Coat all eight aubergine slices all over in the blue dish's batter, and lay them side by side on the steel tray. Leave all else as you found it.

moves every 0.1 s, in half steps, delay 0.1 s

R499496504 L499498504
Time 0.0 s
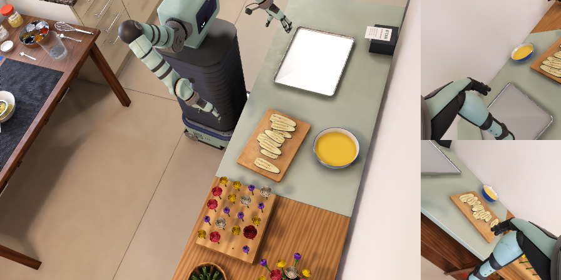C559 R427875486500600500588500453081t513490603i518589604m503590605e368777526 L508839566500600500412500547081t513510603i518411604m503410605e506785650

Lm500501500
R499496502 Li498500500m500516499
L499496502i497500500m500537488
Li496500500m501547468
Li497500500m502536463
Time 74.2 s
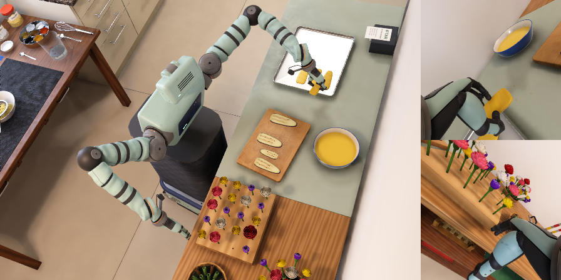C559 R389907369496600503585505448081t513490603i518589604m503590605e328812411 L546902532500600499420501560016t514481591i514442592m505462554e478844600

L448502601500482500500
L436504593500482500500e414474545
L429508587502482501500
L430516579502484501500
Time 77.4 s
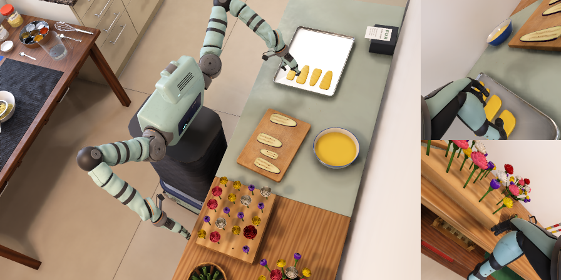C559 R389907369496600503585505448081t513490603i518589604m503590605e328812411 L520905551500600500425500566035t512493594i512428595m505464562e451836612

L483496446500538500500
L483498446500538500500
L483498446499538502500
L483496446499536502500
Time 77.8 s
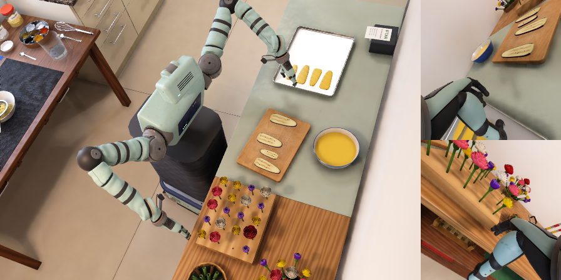C559 R389907369496600503585505448081t513490603i518589604m503590605e328812411 L516905539500600500447500585036t512494594i512428595m505464562e458838610

L484496447498536499500
L483498446498538499500
L483498446499538502500
L483498446499538502500
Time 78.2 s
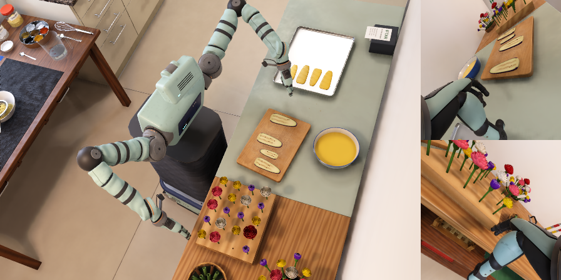C559 R389907369496600503585505448081t513490603i518589604m503590605e328811411 L513905527500600500474500597036t512494594i512428595m505464562e467841606

L484498447500538500500
L483496446500536500500
L483496446498536499500
L483498446498538499500
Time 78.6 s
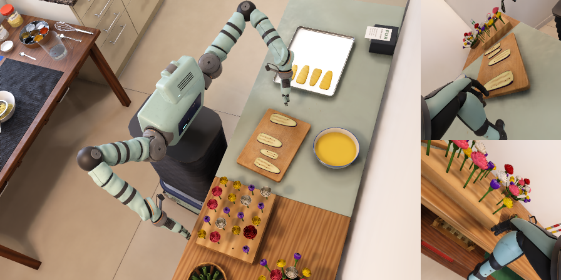C559 R389907369496600503585505448081t513490603i518589604m503590605e328811411 L510905515500600500502500600036t512494594i512428595m505464562e478843600

L484498447500538500500
L484496447500536500500e546506452
L482498448499536502500
L482502450500536500500
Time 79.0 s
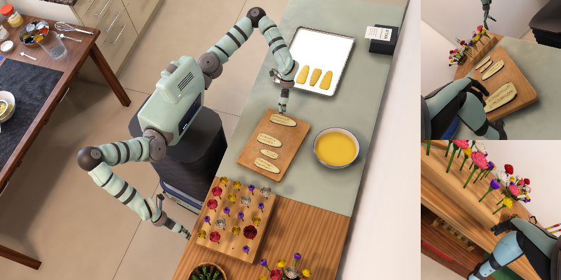C559 R389907369496600503585505448081t513490603i518589604m503590605e328811411 L506905503500600500531500595036t512494594i512428595m505464562e488845590

L487516463500528500500
L491526477500516500500
L495520490498506499500
L498506499498502499500
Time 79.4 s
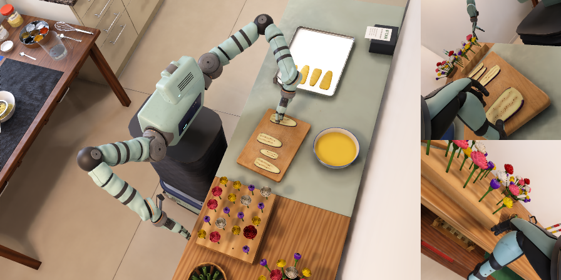C559 R389907369496600503585505448081t513490603i518589604m503590605e328812411 L505910497500600500544500590036t512494594i512428595m505464562e493848583

hold
hold
L499510502
L499524502
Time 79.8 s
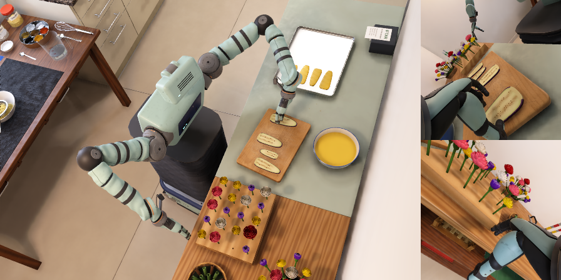C559 R389907369496600503585505448081t513490603i518589604m503590605e328812411 L505911497500600500544500590036t512494594i512428595m505464562e493849583

L497528500
L497524500500502500500
L497514500
L499502502500500500500
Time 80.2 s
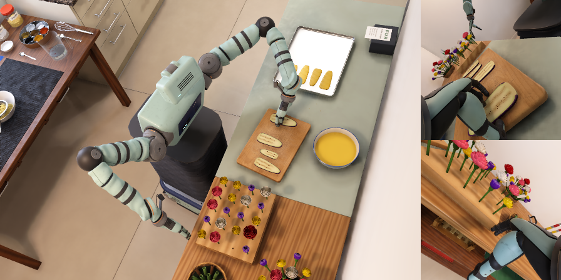C559 R389907369496600503585505448081t513490603i518589604m503590605e328812411 L504916497500600500545500589036t512494594i512428595m505464562e494851582

Lt500498498i500503497
Lt501495497i501505497
hold
Lt501495498i501504499
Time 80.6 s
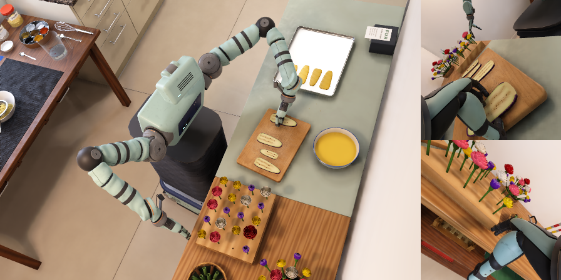C559 R389907369496600503585505448081t513490603i518589604m503590605e328812411 L504917497500600500545500589030t513490591i513432592m505464562e494851582

L499496502i500505500
Lt500496500i500501500
Lt500497500i500502500
Lt500495499i501503499m500500497
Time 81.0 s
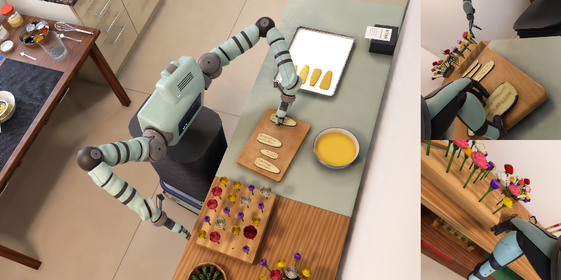C559 R389907369496600503585505448081t513490603i518589604m503590605e328812411 L504916497500600500545500589027t513488591i513433592m505464562e494851582

L499496502t500496499
L499490502t500496499i500504499
L501480498500498500500m500500497
L516470485500490500500
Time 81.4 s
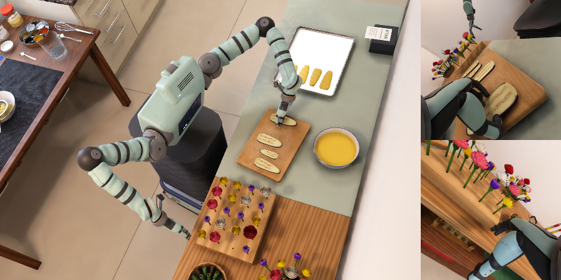C559 R389907369496600503585505448081t513490603i518589604m503590605e328812411 L505915497500600500545500589026t513487590i513434591m505464559e494851582

L532464472500482500500m500500497e514486475
L547460461500476500500
L557458451500470500500
L561462447500466500500m500499498
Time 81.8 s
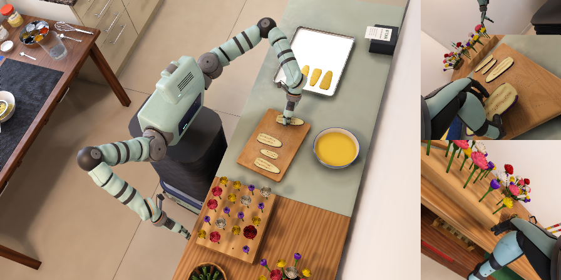C559 R389907369496600503585505448081t513490603i518589604m503590605e328812411 L515907488499600500528500596025t513486590i513434591m505464556e497848575

L561468447498466499500
L564480447500466497500
L566490444500464497500e518492436
L566494444498462499500
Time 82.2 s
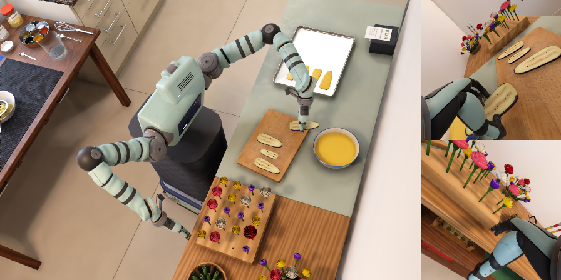C559 R389907369496600503585505448081t513490603i518589604m503590605e328812411 L529902476499600500502500600026t513486590i513434591m505463554e501846563

L566496444500462497500
L568498442500464497500
L568498442500464497500
L566498444500464497500
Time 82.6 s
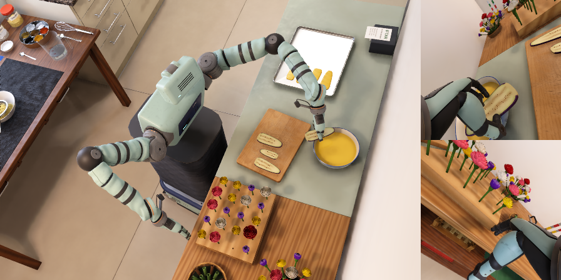C559 R389907369496600503585505448081t513490603i518589604m503590605e327812411 L544902463499600501475499597026t513486590i513434591m505463554e503847547

L565498445500464497500e496506410
L552498455500470497500
L539496467498478496500
L521498484498488496500
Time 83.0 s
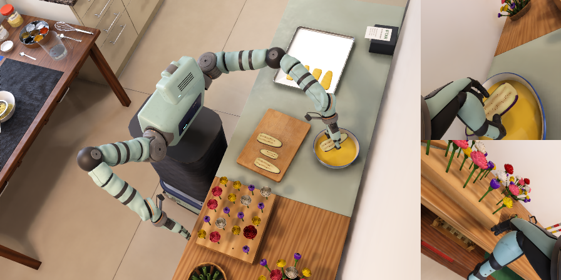C559 R389907369496600503585505448081t513490603i518589604m503590605e328812411 L556902452499600500454499589026t513486590i513434591m505463554e502849531

L505498497498496499500
L499498502
hold
L497502503
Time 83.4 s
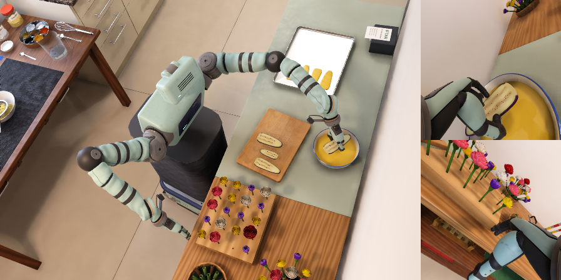C559 R389907369496600503585505448081t513490603i518589604m503590605e327812411 L557902451500600500452500588026t513486590i513434591m505463554e502849530

L497524503
L496548505501500498500
L496560505
L496560505
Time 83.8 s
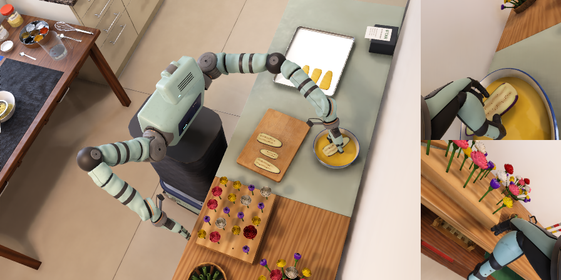C559 R389907369496600503585505448081t513490603i518589604m503590605e327812411 L557911451500600500453500588026t513486590i513434591m505463554e503854530

L497546503
L496526502
L496510502
L497500503
